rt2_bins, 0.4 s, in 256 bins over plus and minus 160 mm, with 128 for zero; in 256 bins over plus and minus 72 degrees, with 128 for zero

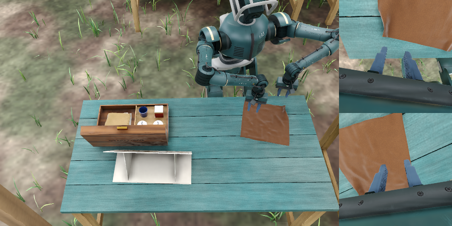R 411 -62 130, 10 -6 -99, -47 -88 0, 36. L 350 150 114, 0 0 -100, -48 -88 0, 36. Base. Camera 1305 -705 1558, -57 11 -82, 24 97 -4

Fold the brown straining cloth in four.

0 191 155 105 122 116 128 171 107 80 118 128 128 128 172 128 128 128
